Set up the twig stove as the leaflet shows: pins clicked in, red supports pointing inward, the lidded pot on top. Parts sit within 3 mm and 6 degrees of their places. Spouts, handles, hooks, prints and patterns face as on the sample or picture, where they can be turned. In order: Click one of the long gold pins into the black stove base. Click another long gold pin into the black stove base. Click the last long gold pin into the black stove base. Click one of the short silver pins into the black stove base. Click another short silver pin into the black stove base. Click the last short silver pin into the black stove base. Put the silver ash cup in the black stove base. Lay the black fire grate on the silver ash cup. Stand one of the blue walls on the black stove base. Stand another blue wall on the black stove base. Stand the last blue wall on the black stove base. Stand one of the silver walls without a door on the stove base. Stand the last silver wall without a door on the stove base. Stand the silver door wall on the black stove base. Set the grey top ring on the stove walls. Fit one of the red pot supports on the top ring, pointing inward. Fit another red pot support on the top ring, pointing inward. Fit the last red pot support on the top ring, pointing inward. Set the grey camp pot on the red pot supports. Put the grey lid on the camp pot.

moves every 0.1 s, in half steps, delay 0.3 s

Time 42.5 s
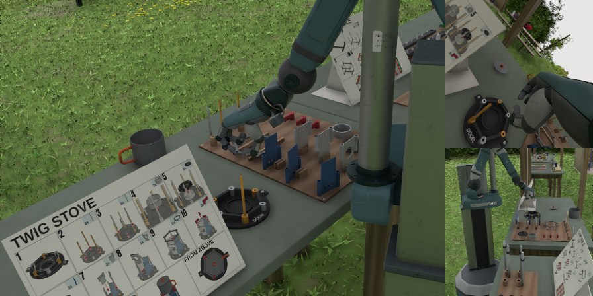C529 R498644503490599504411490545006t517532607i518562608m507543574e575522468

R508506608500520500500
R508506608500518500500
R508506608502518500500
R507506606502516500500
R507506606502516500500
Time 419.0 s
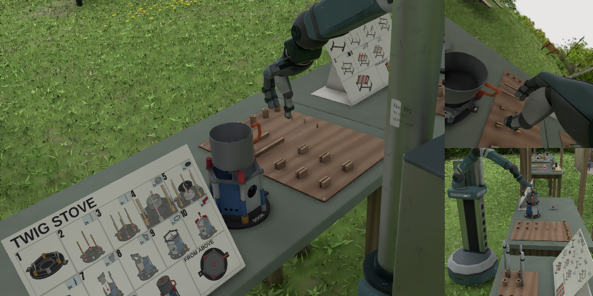C529 R525626519501600502458498591045t515515625i521575625m504576625e573541418

R598502545500518500500t500500499i500499500m499500500
R596504545500518500500t500505499i500497499m500498499
R596504545500516500500t500501500i500501500m500501500
R595502544500516500500
R595504544500516500500m500501501
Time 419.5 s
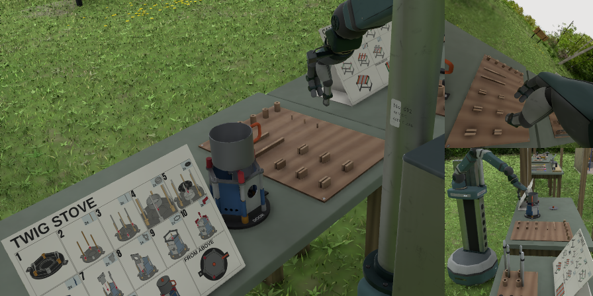C529 R551627531501600501474499597037t515520624i521572625m504573625e582543423

R595510544500516500500
R593522542500516500500
R582542538500514500500
R569564530500512500500
R549582522500508500500
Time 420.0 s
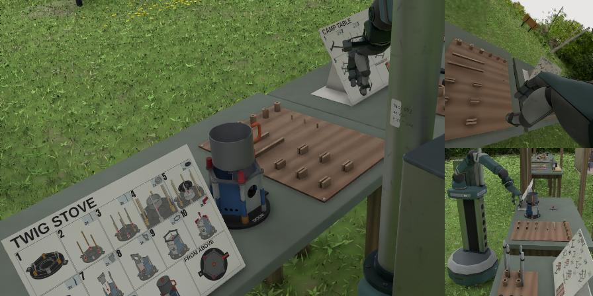C529 R576628543501600500489500599037t515521624i521573625m504573626e591550430

R531592515502504500500
R515598505502502500500
R506596501
R502584500
R500566500
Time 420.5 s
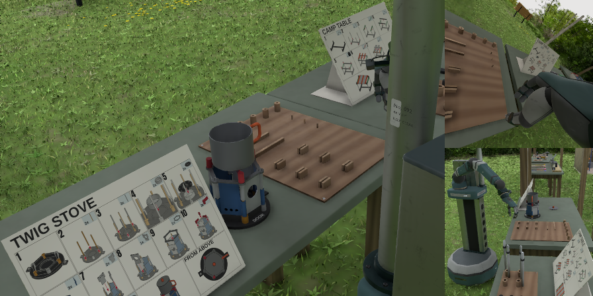C529 R592647550500600500499500600037t515521624i521573625m504573626e597564439

R500544498
R500522498
R500508500
hold
hold
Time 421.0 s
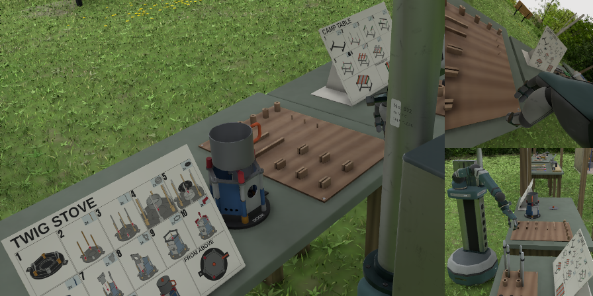C529 R592667551500600500499500600037t515521624i521573625m504573626e597575443

hold
B501500502
B504500507
B509500514
B513500521
